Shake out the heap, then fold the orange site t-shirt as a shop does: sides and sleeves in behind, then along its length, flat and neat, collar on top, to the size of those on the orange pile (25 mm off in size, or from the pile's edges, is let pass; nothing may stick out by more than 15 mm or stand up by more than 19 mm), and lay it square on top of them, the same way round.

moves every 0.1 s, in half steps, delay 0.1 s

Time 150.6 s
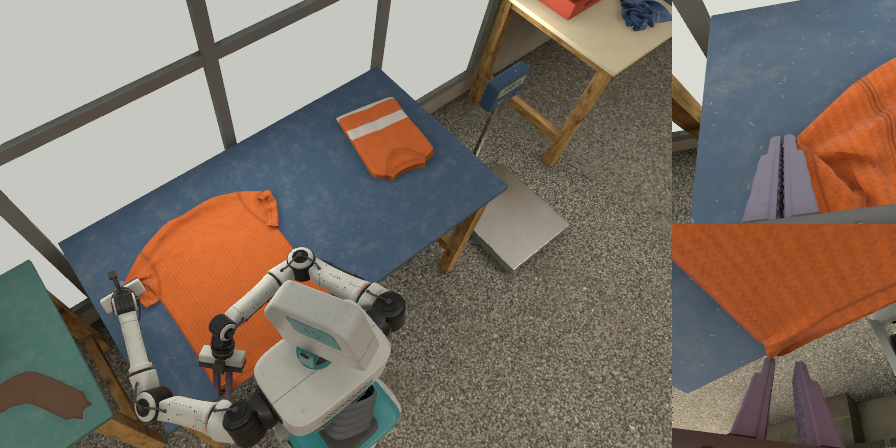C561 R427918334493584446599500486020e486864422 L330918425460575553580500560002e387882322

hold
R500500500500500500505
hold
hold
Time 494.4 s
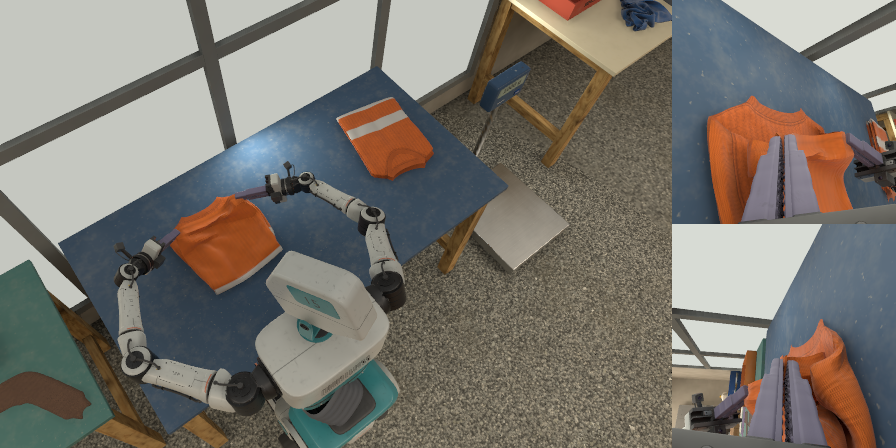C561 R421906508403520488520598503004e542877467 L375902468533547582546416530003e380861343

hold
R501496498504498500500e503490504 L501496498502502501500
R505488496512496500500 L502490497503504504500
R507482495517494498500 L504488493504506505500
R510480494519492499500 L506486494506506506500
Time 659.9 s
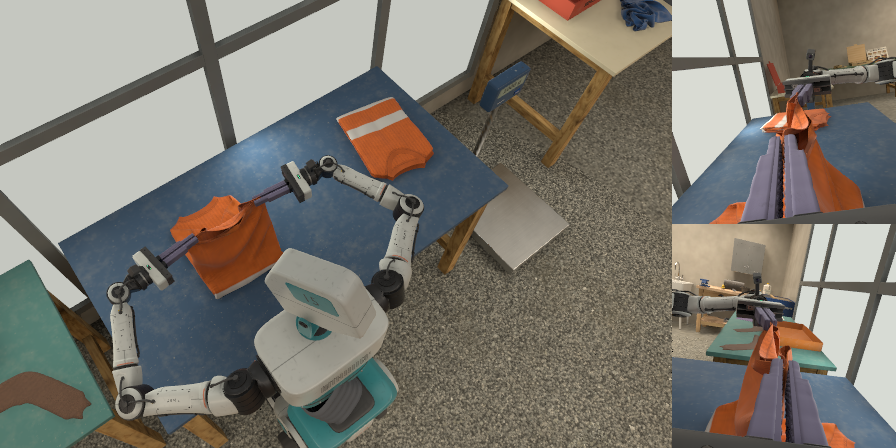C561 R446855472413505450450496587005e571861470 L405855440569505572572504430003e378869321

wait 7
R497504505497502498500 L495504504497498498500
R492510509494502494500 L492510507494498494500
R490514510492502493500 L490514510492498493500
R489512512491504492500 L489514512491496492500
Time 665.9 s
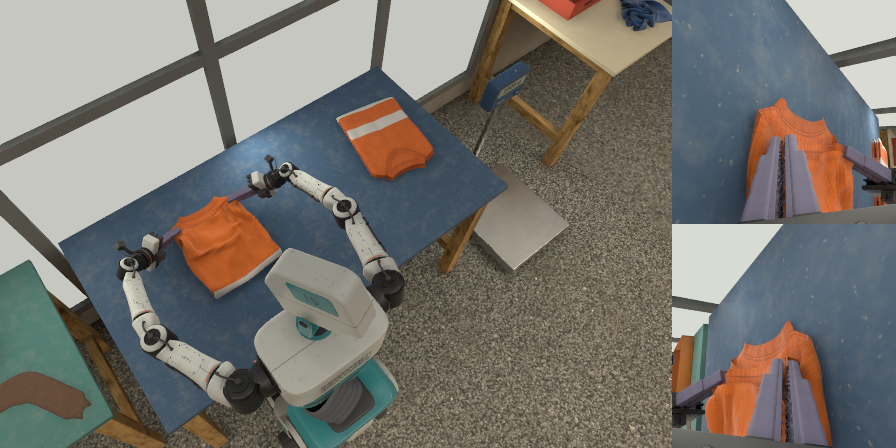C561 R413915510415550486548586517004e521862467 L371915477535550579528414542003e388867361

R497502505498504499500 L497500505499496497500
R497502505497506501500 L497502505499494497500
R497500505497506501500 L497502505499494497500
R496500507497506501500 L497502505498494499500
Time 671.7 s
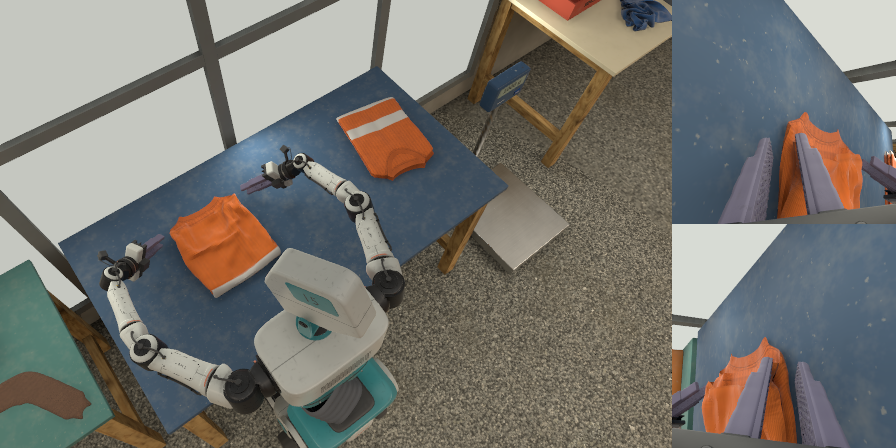C561 R427913521417555492553582521025e531858471 L358913466528556578532418547025e382863352

R505486496527486492500 L505488491499514527500
R506484494527486492505 L505484491499514527500
R505482496526486494500 L504482493500514528500
R504480493526486494500 L507480492499514530503e488470480
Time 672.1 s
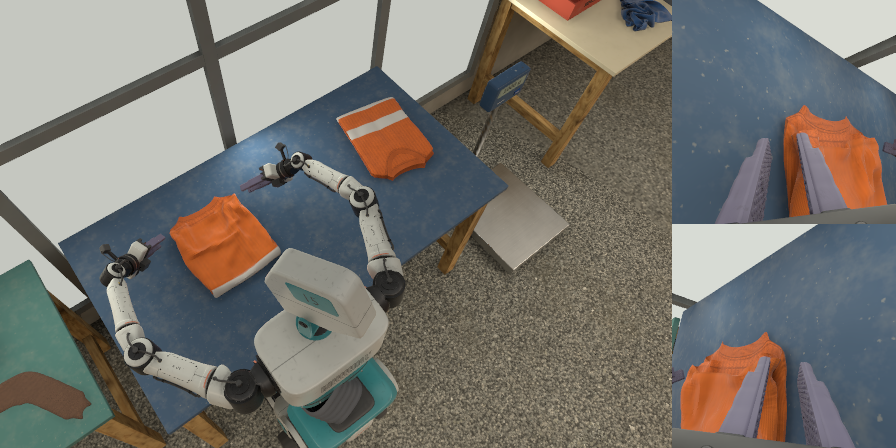C561 R428909520421561495553573542030e535852472 L359910464523561575554427543028e380859348

R507480492527486492500 L507478492498514529500
R507478492525486491503 L507478492499514527500
R505480491525486493500e509460500 L506480494499514527500
R505482491526486494500e513464501 L505482496499514527503
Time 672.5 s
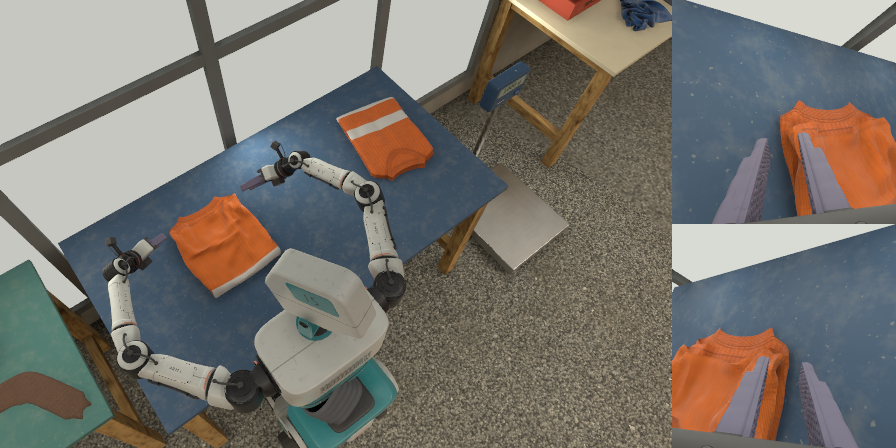C561 R429905518425566500552559562033e539845473 L361905463517567573572441537031e378853345

R507482492526486494500 L505484498500514525500
R505484491525488493503 L505486498498514524500
R504488493519494490500 L505488498495508520500
R504490493513500489500 L504490500493500517503
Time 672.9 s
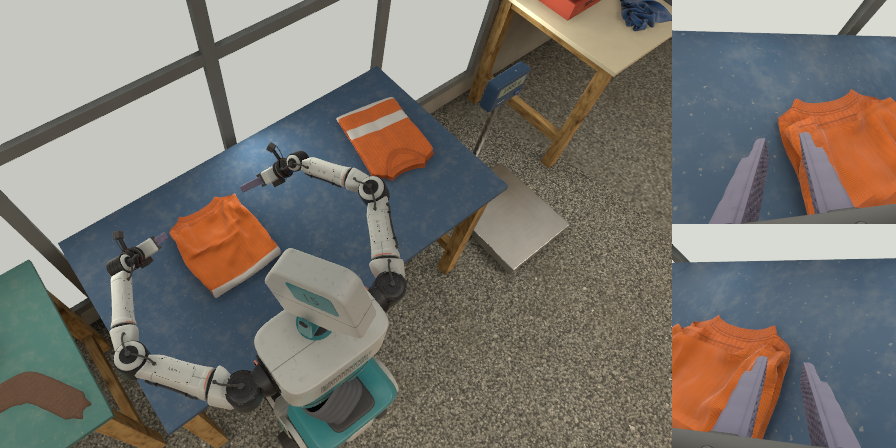C561 R431901516428569506549544575036e541838473 L362902462511570570585456530034e378848344

R502492492509504489500 L506490501491494511500
R499492493507508488503 L508492502491492509500
R496492491506508490500 L508494502491492509500
R496492491506508490500 L510494503492492509503
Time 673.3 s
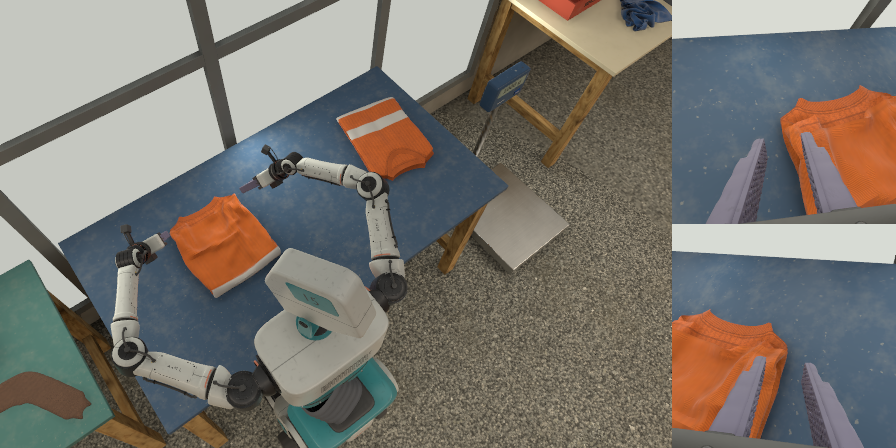C561 R430900514435574514556535575039e538829471 L363900463502575566586466537037e378842345

R494494490506508490500e482470487 L511492504492492509500
R492494489508508491500e479474488 L511492504491492509500
R492496489506508490500e477476487 L511494504491492509500
R492494489506508490504e474474485 L514496503493492508503
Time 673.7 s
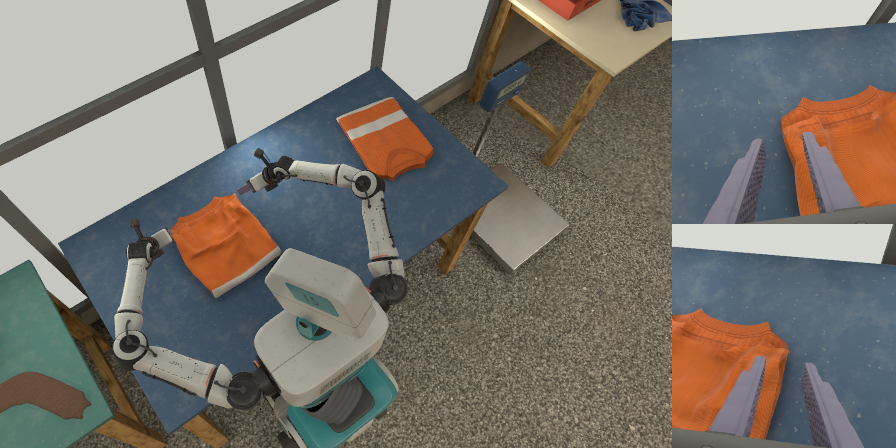C561 R429898512442578521563527573039e534823468 L366898463492579561586474545040e380837348

R492494489505508491500e476478486 L514496503493492508500
R491496488507506492505e477482487 L513496505492494507500
R492496489507506492500e476486489 L513496505493494505500
R491496488505506491500e477488487 L511496504494494506500
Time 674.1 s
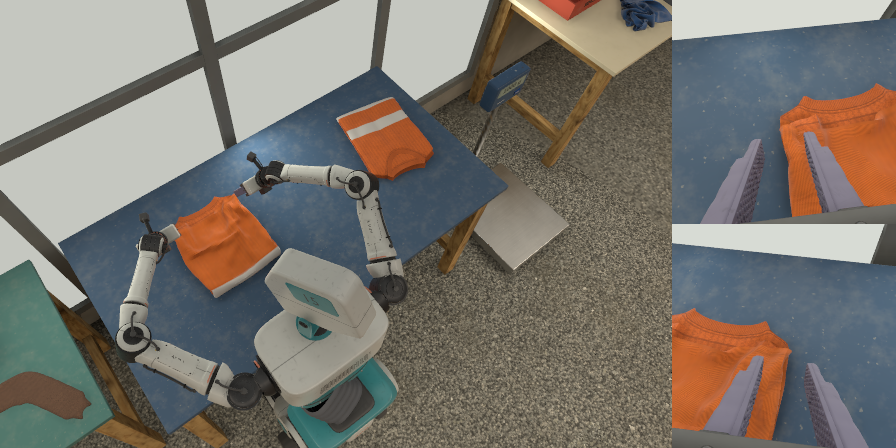C561 R427897510448581528568519570044e529819465 L369898464485582556584481550043e382833352

R491498491504506493500e478492490 L510496503494494506500
R492498493504506493500e483494490 L511496504494494506503
R493498492503504495500e483496493 L511498504494496506500
R493496492503504495500e486496492 L510500503495496504500
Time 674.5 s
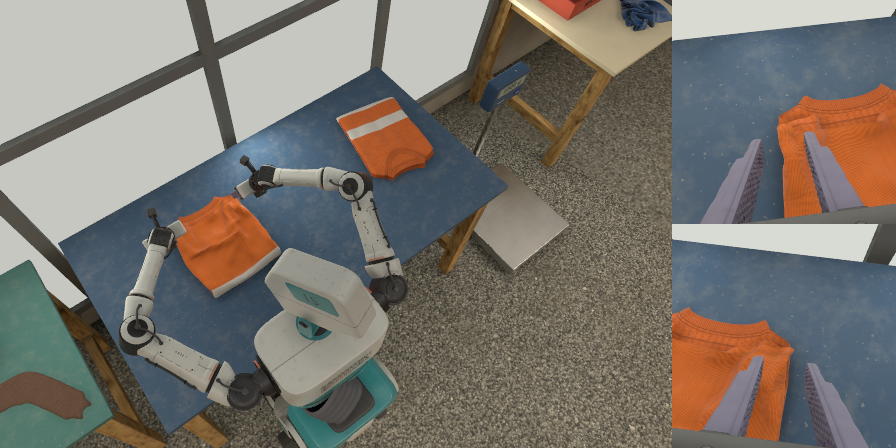C561 R426897508454582532572514568044e525818463 L371897465479583552583487554047e384830356

Re491498495
L502498501
R500500500
hold
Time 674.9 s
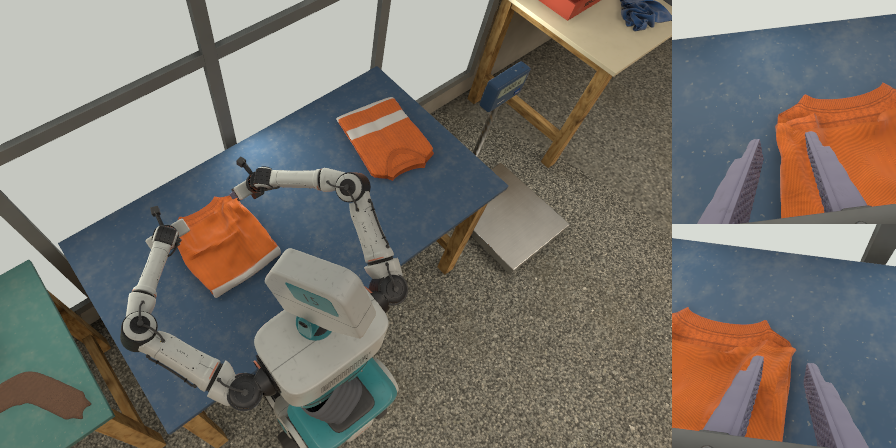C561 R425896507455583533573512567044e523817463 L372897465478583551582488555046e385829357

hold
hold
L500502500499500502500
R500502500
R496508503 L500508504500500500500
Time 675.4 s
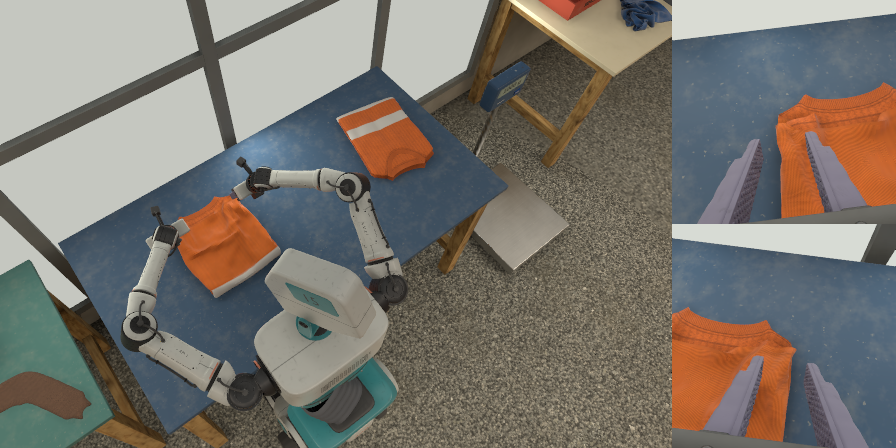C561 R425897507455583533573512567044e523817463 L372897465477583550582489555046e385829357

R492516507e495524509 L495516509
R486524508e495538513 L495524513501502498500
R488530509e493540512 L494528515
R485530510499500502500e490540510 L493530517
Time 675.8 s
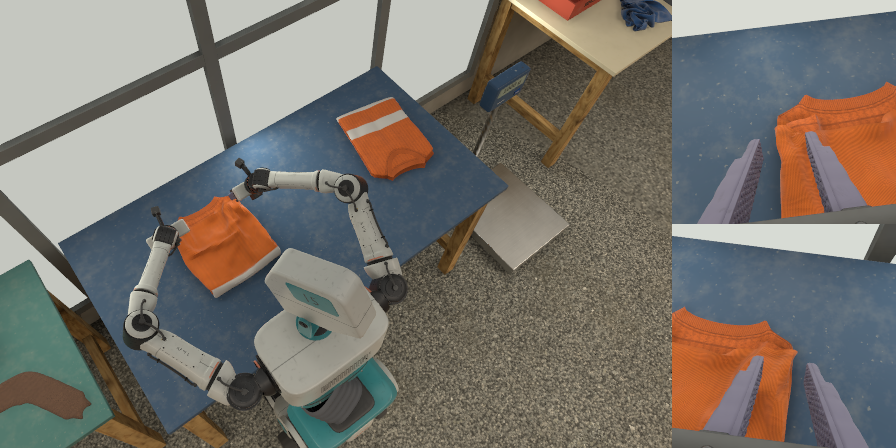C561 R423901509455583533573512567044e522824465 L371901468478583551583488555046e386832359

R484530512497498501500 L493530517501500498500
R482532511 L493530517
R482532511 L493532517501502498500
R483530509499500502500 L493530517
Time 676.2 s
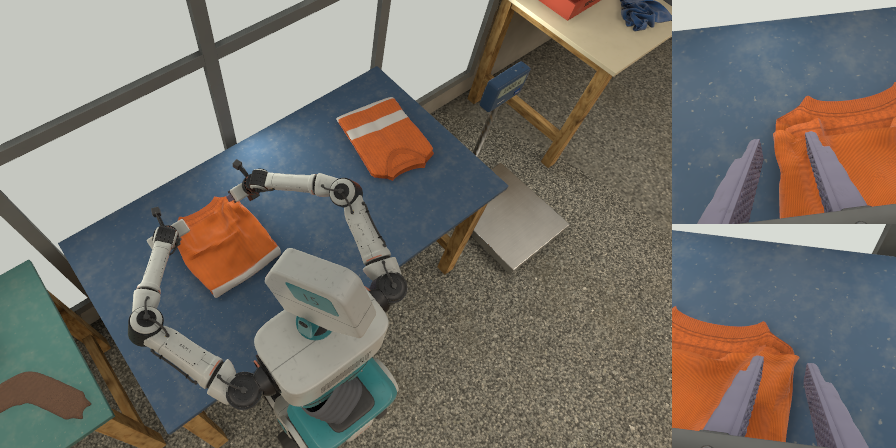C561 R419908511455583532572513568044e518832465 L369908472480583551583487554046e387837363

R485528510 L492528514
R488524509499500502500 L495524513
R492518507 L494518510501500498500
R495510504 L497510505
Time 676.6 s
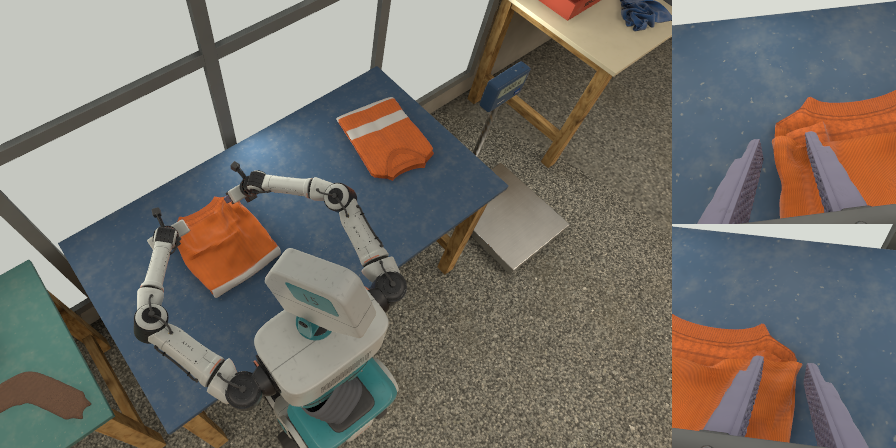C561 R417914513454583531572515568044e514837465 L368914475481583552583486554046e388841367

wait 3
R500500500
hold
hold
R500502500 L500502500
R500504500 L500506500
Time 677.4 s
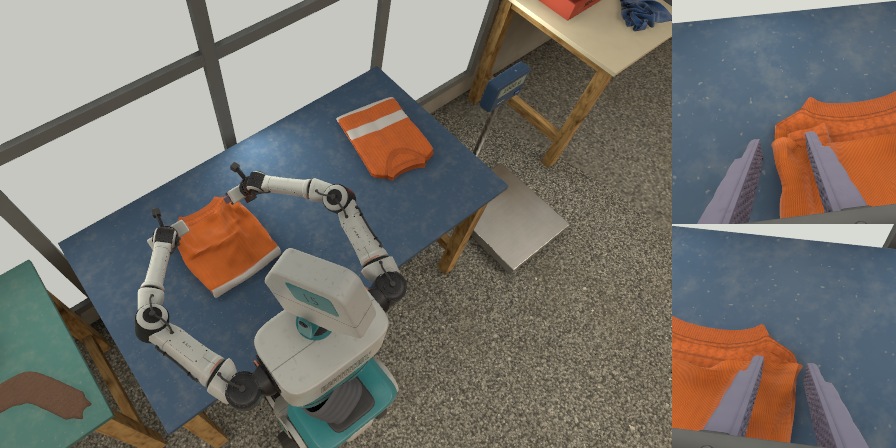C561 R416914513454583531572515568044e514838465 L368914475481583552583486554046e388842367

R500508500 L500508500
R500510500 L500510500
R500510500 L500510500
R500508500 L500510500
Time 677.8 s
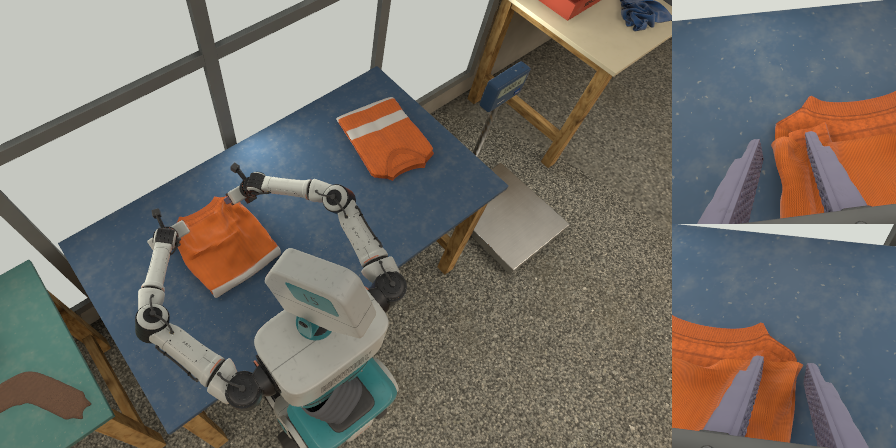C561 R416916513454583531572515568044e514839465 L368916475481583552583486554046e388843367

R500508500 L500508500
R500508500 L500508500
R500508500 L500508500
R500508500 L500508500
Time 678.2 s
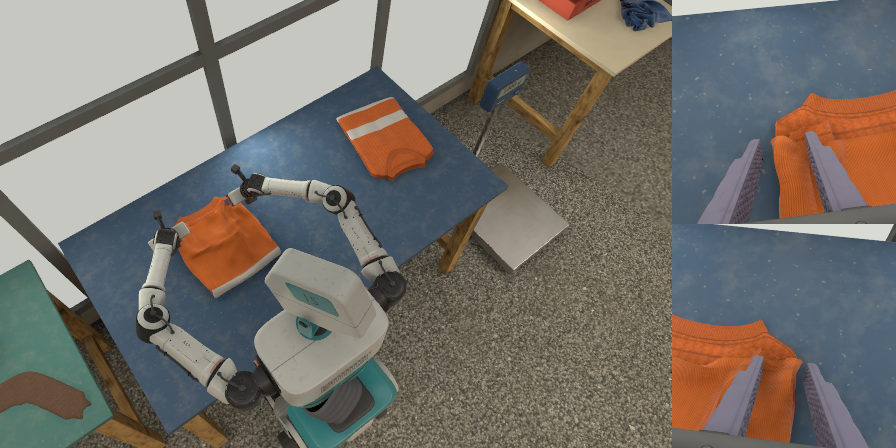C561 R416917513454583531572515568044e514840465 L368918475481583552583486554046e388844367

R500510500 L500510500
R500510500 L500510500
R500510500 L500510500
R500510500 L500512500
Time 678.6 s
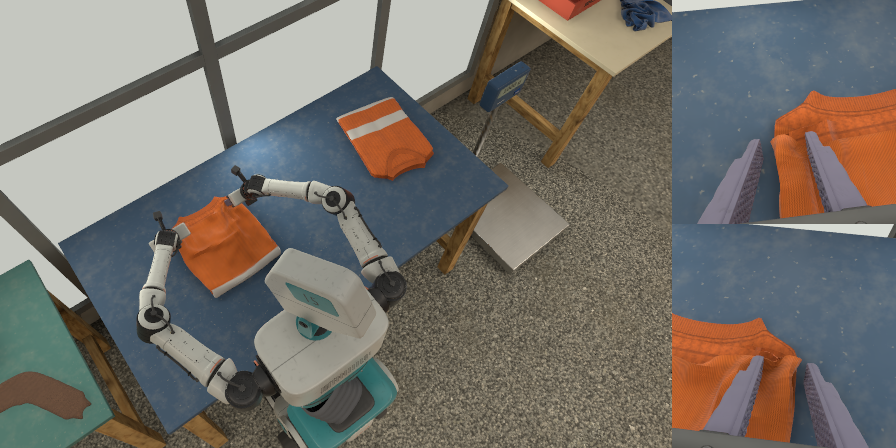C561 R416919513454583531572515568044e513841465 L368919475481583552583485554046e388845367

R500510500 L500512500
R500498500 L500500500
hold
hold
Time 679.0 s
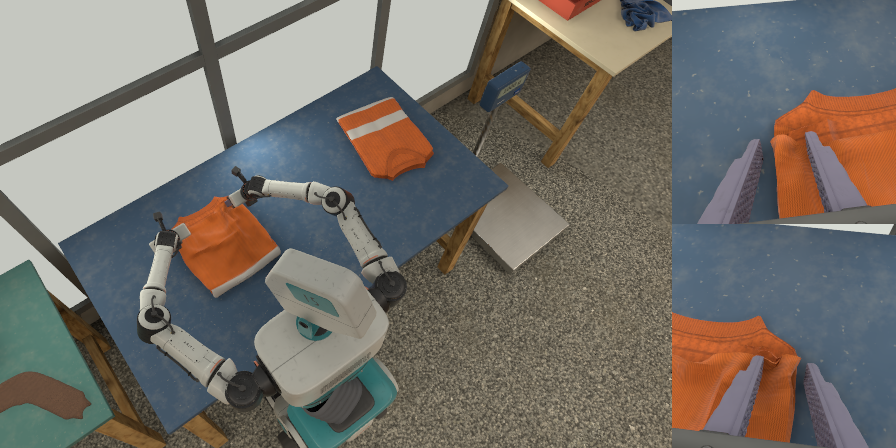C561 R416919513454583531572515568044e513841465 L368919475481583552583485554046e388845367

L501502498
hold
hold
hold
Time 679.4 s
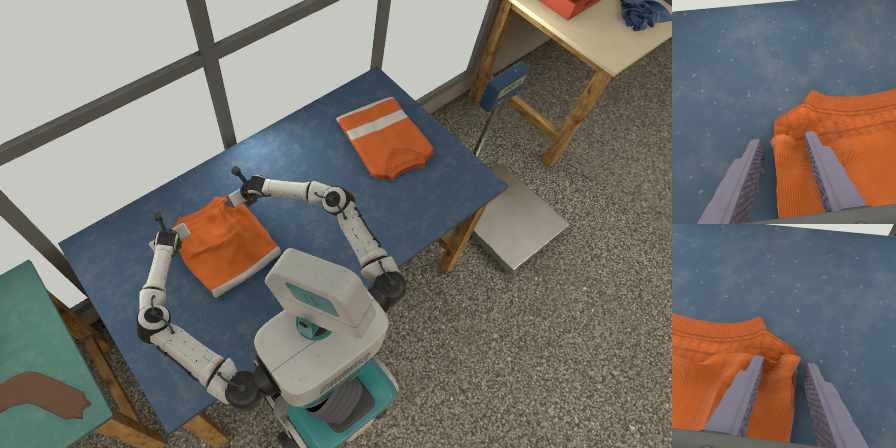C561 R416920513454583531572515568044e513841465 L368919475481583552583485554046e388844367

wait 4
R500502500498498499500 L500504500499504497500
R500504500 L500504500500506496500
R500504500498498499500 L498504499502502497500
hold
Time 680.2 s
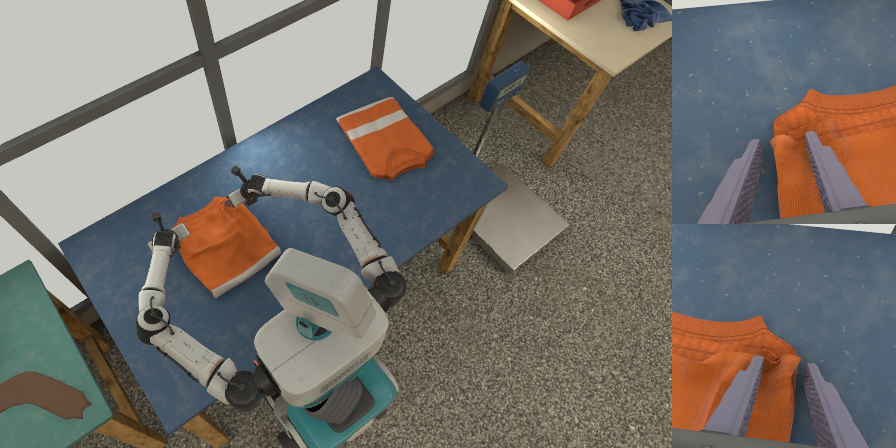C561 R416920513454584530571515569044e513842465 L368919475484583553584483552047e388846366

hold
hold
R500500500500500500496 L499502502500500500495
hold
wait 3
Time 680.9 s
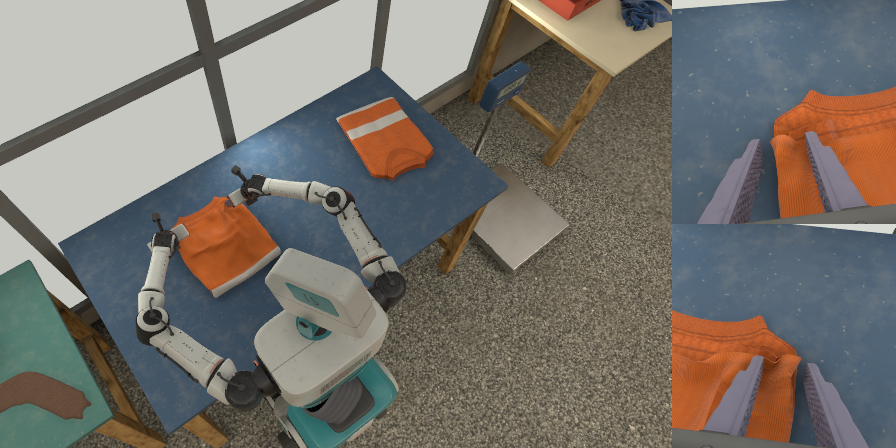C561 R416920513454584529571515569040e513842465 L368919475484583554584482552042e388846366

hold
R498502499500500500495 L500504500498502499495
R498502499499500502500 L502504501501502498500
R497502498498498503496 L502504501501502498495
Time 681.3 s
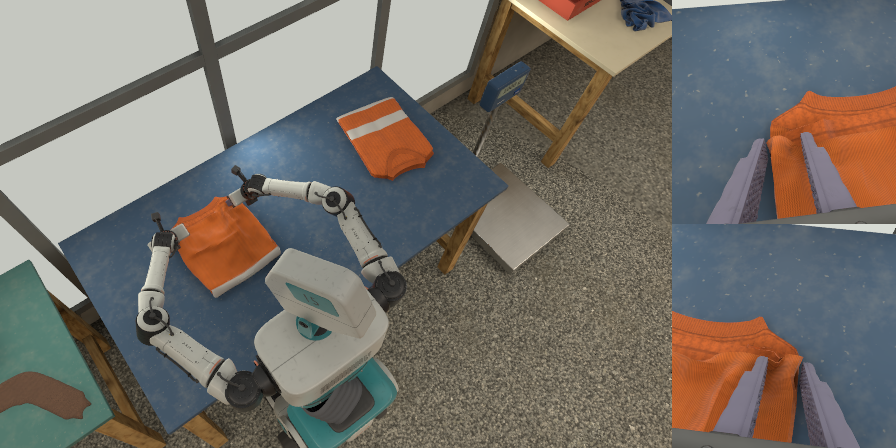C561 R416920513454584529571516569036e514842465 L368919475485583554584482551037e388846366

R495500497 L503502504502502497500
R495502497496498503495 L503504504502504497495
R495502497496496503500 L503504504503504495500
R497502498498496503496 L503504504503504495495
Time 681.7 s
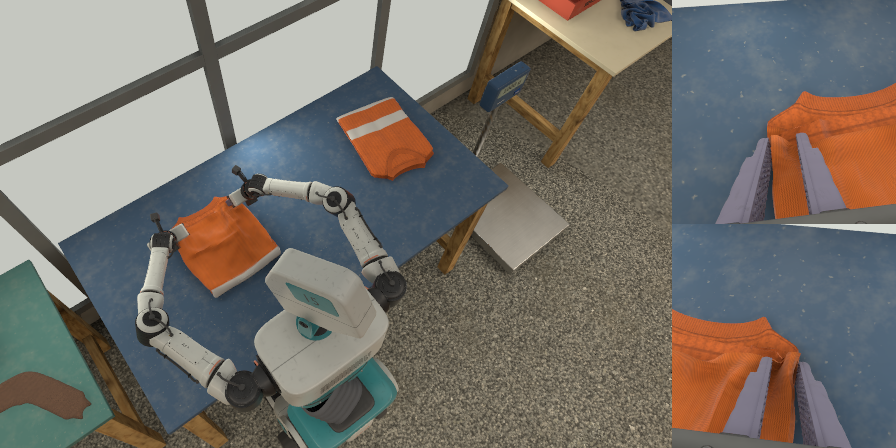C561 R415920512451583527570519569027e514843465 L369919476489582556585479549028e387847365

R497502498497496505500 L504502505505504496500
R497502498494496506495 L503504504506504494495
R495500497494496506500 L505504503504506493500
R495502497494494506495 L505504503505508491495
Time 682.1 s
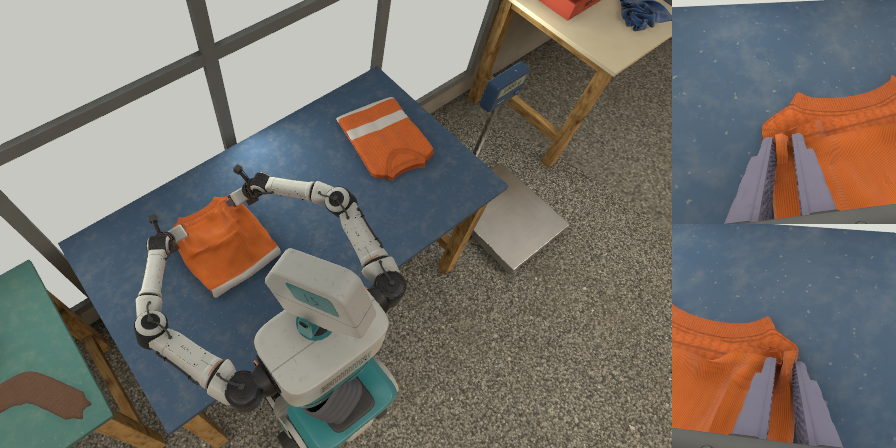C561 R415920512447582523567523571018e516845466 L370919476494581559585473545019e386850364

R495502497494494506500 L504504505508508491500
R497502498493494508493 L503504504507506492493
R496502495491492511493 L503502504505504496493
R497504498492492509500 L503504502
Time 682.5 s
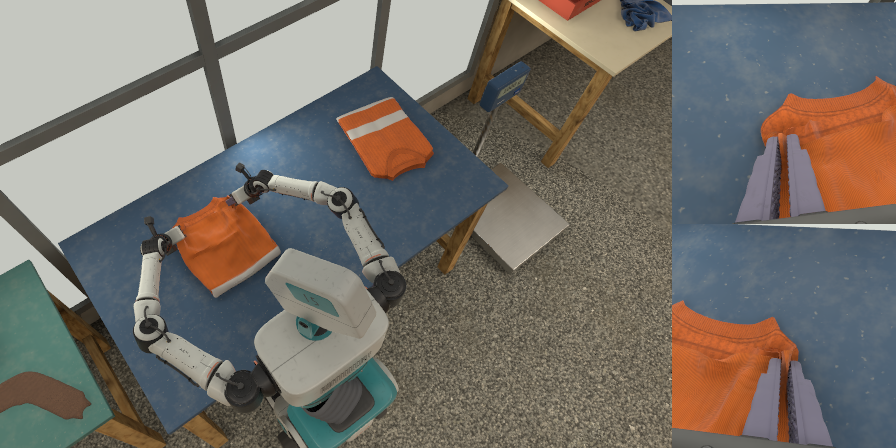C561 R414919511442579516562530573008e519849468 L371919477502578563585466540008e386853362

R497502498 L505504503
R496502495499498502500
hold
hold
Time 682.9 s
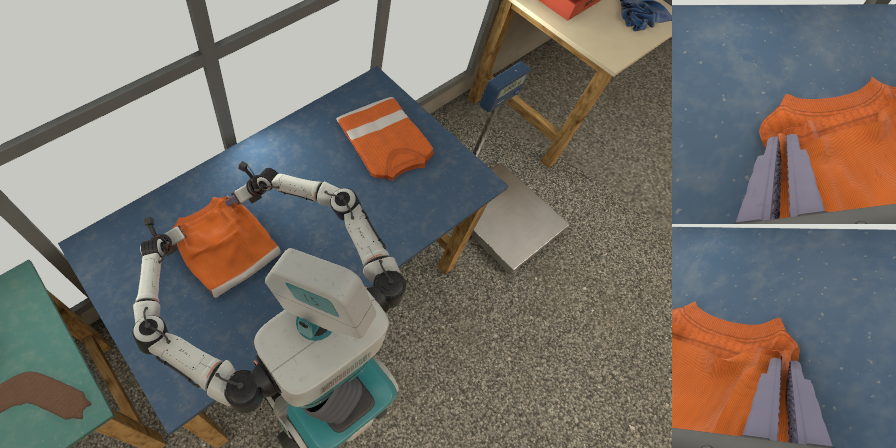C561 R413919510438578513558534574008e520850468 L372919477502577563585466539008e385853362

hold
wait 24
R498500499 L502500501
R498496499499498502500 L502496501501502498500
R501494498498498503500 L502494501
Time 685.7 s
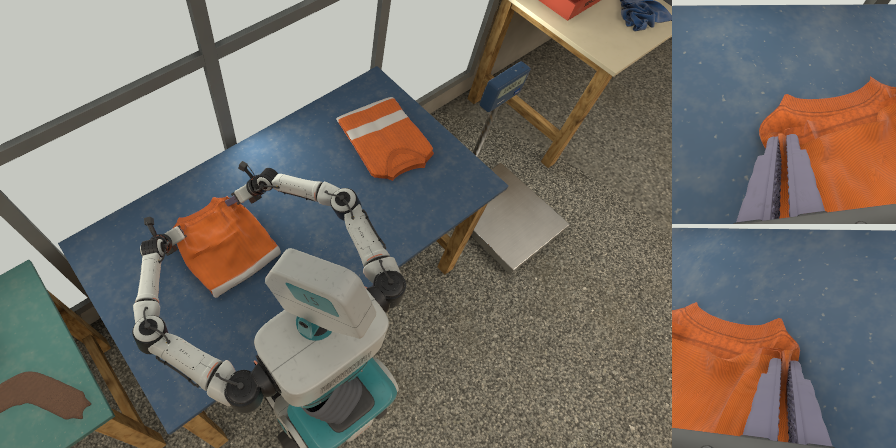C561 R413918510438577512558535574008e520850468 L372918477503577564585465539007e385853362

R501494498498498503500 L502494501503502499500
R501490498500498504500 L502490501504502497500
R501488498500498504500 L500488500504504497500
R501486498498498503500 L500488500504504497500
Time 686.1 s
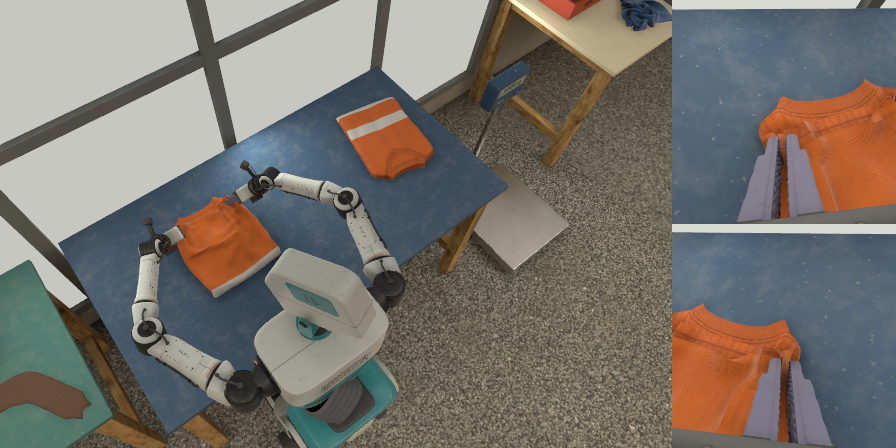C561 R413917510435575511555537574008e522850469 L372916477505576565586463536007e385853361

R502486497497496505500 L501488498505502496500
R502486497499496506500 L502486497505502496500
R502488497499498506500 L503484499506502497500
R502486497495500509500 L503486499507500495500
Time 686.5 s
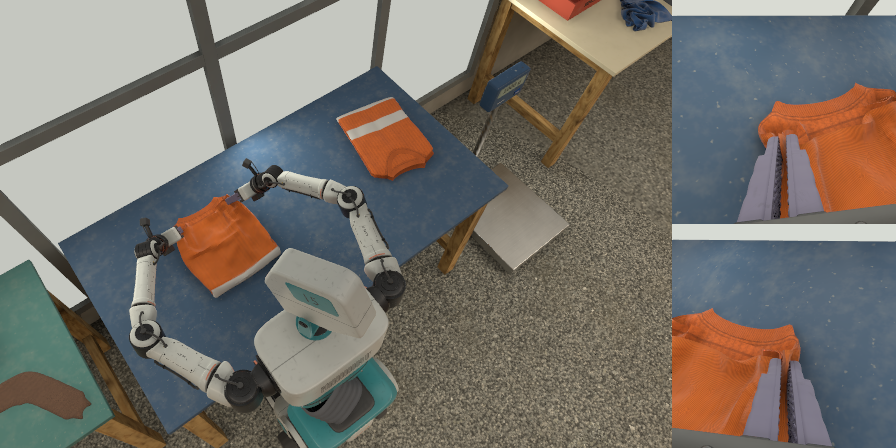C561 R414914509432573508552540575008e525850470 L372913477508573568585459533007e384853358

R502486497491502509500 L502488497508498491500
R502486497487506511500 L504486497508494486500
R501486494486508513500 L504486497510492483500
R503486495485510515500 L505486498510490483500
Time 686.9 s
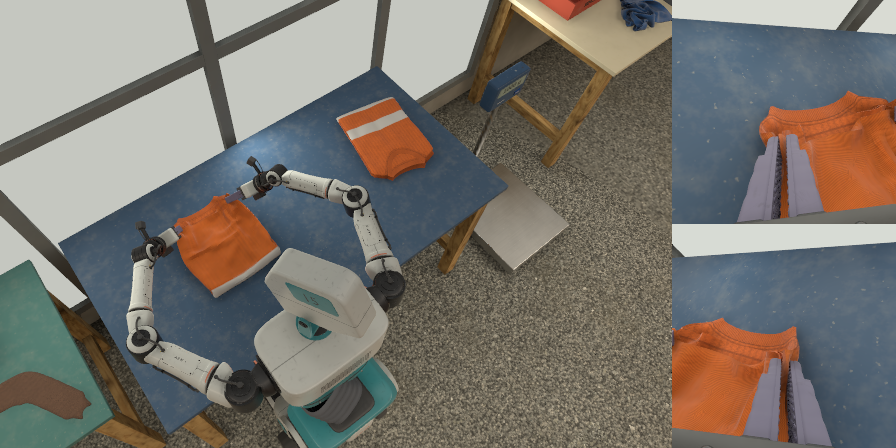C561 R414910508426567505551551569008e530851471 L373911476513568573579449534007e382855355

R503486495485510515500 L504484497510490483500
R505484496485510515500 L505484496511490481500
R504484493483510514500 L503486495511490481500
R504486493483510514500 L506484494510490483500
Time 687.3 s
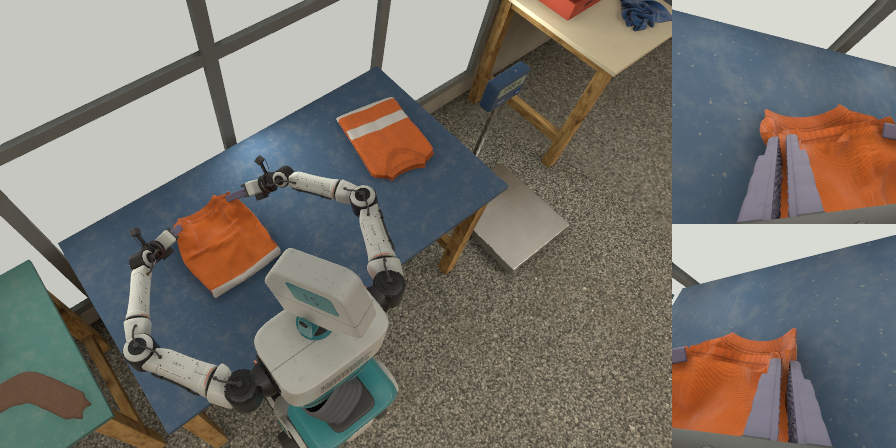C561 R415907507420560504550564558008e536853472 L374907475515560579569436535007e380857350

R503486495485510515500 L506486494510490483500
R504486493486510513500 L506486494510492483500
R506486494486508513500 L503486495510492483500
R506486494486508513500 L506486494509490484500
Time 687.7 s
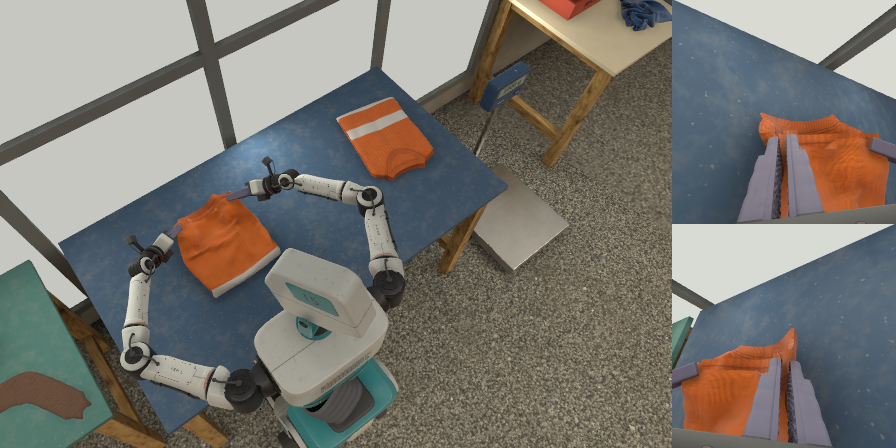C561 R416904506415552504547575547008e541855473 L375904474517552584557425535007e379859345

R506488494486508513500 L506488494509490484500
R504488493486508513500 L506488494509492484500
R504490493489508512500 L504488493509492484500
R506488494489508512500 L506490494508492486500
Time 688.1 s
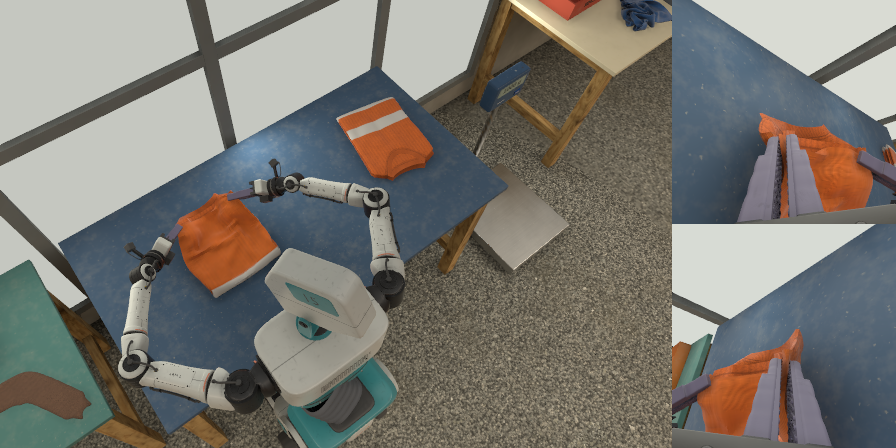C561 R417901504410544505543583536007e546857473 L376901473517544588545417533007e378861340

R506488494490508510500 L506490494507494488500
R506492494491506509500 L504490493507494488500
R505492496491506509500 L504492493506494490500
R503494495491506509500 L503492495505494491500
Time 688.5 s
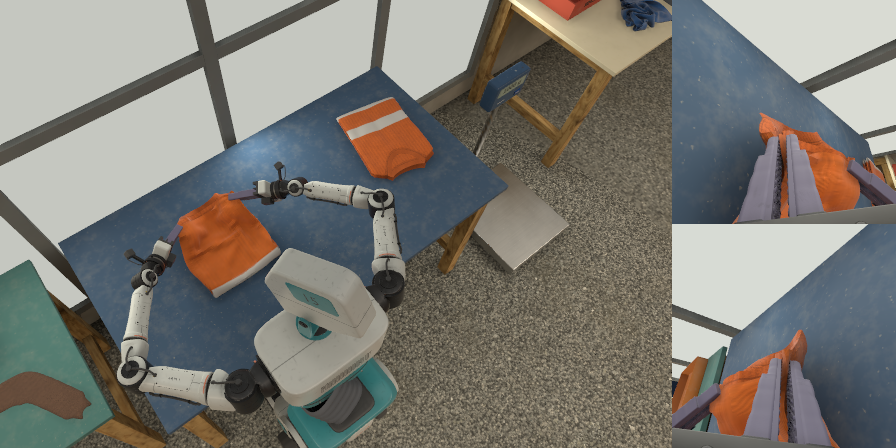C561 R418899503408538507538588528007e549859473 L377899471516538591536412531007e378862336

R502492497492504507500 L505494496505496491500
R503496499
hold
hold
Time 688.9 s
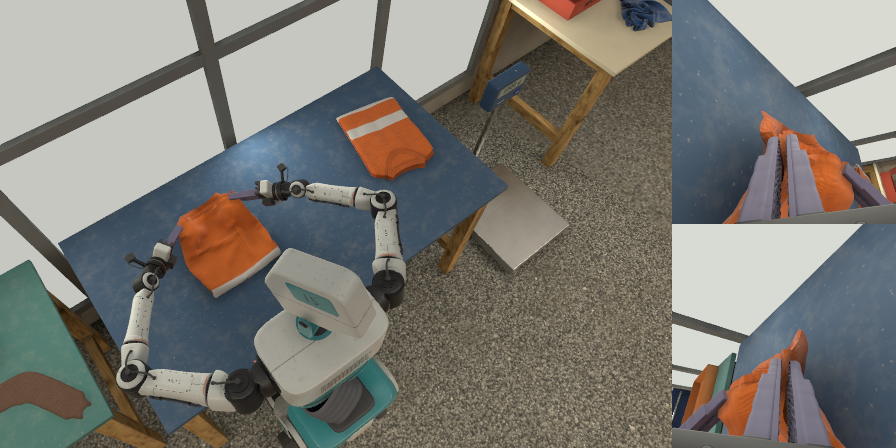C561 R418898503407535507536590524007e551860473 L378898471515536592532410530007e378863335

hold
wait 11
R502494497504500505500 L502494497506500501500
R504490493507498508500 L506488494511502504500
R505486491509498512500 L507486492512502507500
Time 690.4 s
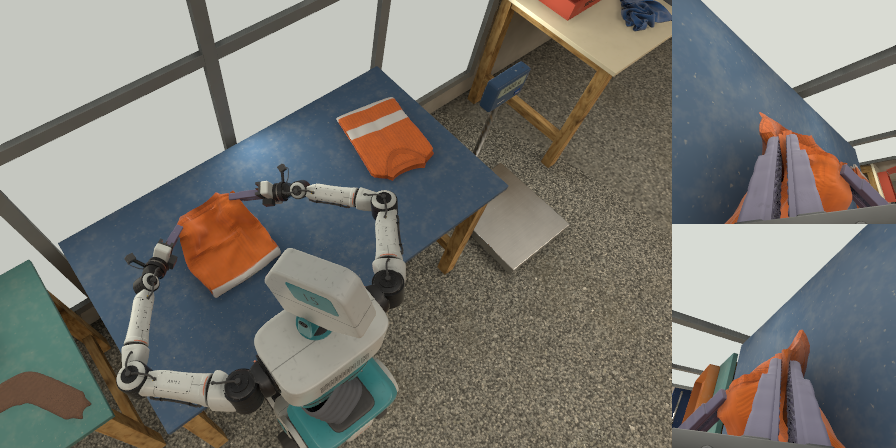C561 R419897502406532507533591527007e552861473 L378897470515532593534409526007e378865333

R507484492511498513500 L507484492514502508500
R508482491511496513500 L508482491516504509500
R509480489511496513500 L509480489516504509500
R511480485512496516500 L510478487518504508500
